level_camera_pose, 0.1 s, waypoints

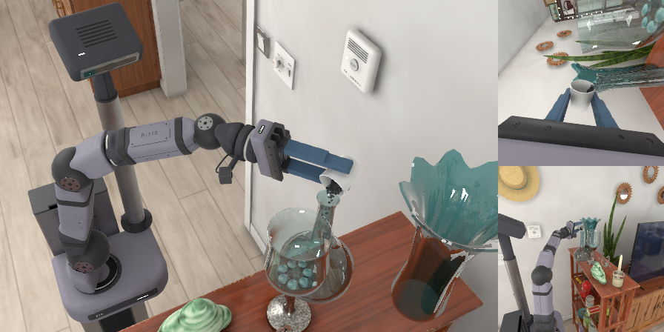R 174 647 599, 89 -6 -46, 17 96 21, 48. Camera 943, 1 72 69, 100 -1 0
R544662400589494454517596521048

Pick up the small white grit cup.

R543661399588491454525592529035
